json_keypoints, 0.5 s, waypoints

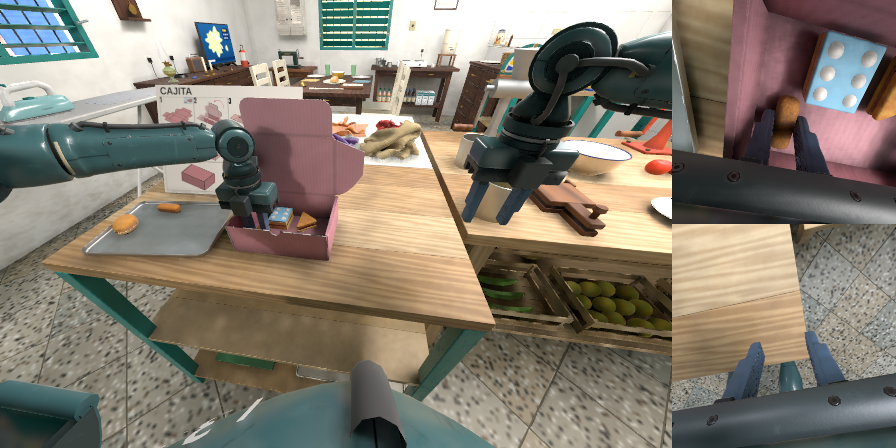R 438 -201 961, 1 0 -100, 0 -100 0, 45. L 480 238 841, 0 0 -100, -2 -100 0, 22. Base. Camera 114 10 1190, 76 9 -64, 12 -99 0
{"right": {"points": [436.8, -200.9, 1081.4, 438.1, -168.5, 961.3, 437.9, -234.0, 961.5]}, "left": {"points": [480.0, 237.5, 960.9, 479.5, 216.4, 840.9, 480.4, 258.7, 840.9]}, "base": [0.0, 0.0, 0.000]}

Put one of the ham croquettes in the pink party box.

{"right": {"points": [436.8, -200.6, 1081.6, 438.0, -168.2, 961.5, 437.9, -233.7, 961.7]}, "left": {"points": [479.7, 237.9, 960.0, 479.3, 212.6, 840.0, 480.3, 263.1, 840.0]}}
